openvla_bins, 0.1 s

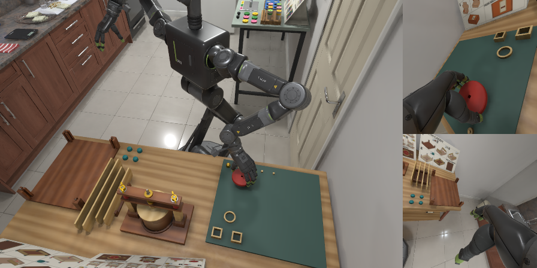R -445 -448 1239, 4 67 74, -74 52 -42, 96, tips 15 -12 123, 21 106 124, 4 106 125, -13 107 122, -28 104 102. L 181 195 1137, 4 67 74, -65 -55 53, 85, tips 15 0 125, 21 -99 126, 4 -100 125, -13 -95 122, -28 -96 106. Base. Camera 1042, -4 -67 -74

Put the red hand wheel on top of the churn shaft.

128 128 128 128 128 128 255 128 128 128 128 128 128 128 128 128 128 128 128 128 128 128 115 124 115 128 136 137 187 128 128 128 128 128 128 128 128 128 128 128 128 128 128 128 128 128 128
